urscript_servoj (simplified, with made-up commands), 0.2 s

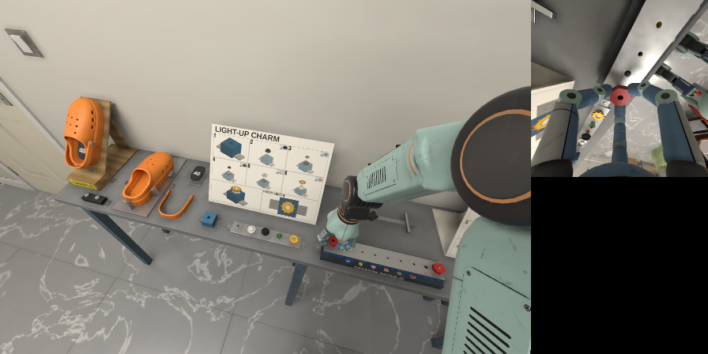R joints -13 28 118 2 27 -168, 398 105 72, -1 4 -100, -100 2 1, 25, tips 0 -20 146, 19 10 146, -17 11 145. Torso joints 283. Base. Camera 46 230 730, 63 17 -76, 26 -97 0
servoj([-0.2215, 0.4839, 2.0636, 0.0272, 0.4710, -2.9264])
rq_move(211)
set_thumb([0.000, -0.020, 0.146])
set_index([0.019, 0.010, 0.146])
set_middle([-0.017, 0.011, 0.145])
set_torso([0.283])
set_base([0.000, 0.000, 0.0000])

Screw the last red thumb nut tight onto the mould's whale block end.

servoj([-0.2219, 0.4807, 2.0639, 0.0253, 0.4759, -2.9239])
rq_move(237)
set_thumb([0.000, -0.012, 0.143])
set_index([0.005, 0.003, 0.140])
set_middle([-0.005, 0.004, 0.140])
set_base([0.000, 0.000, 0.0001])
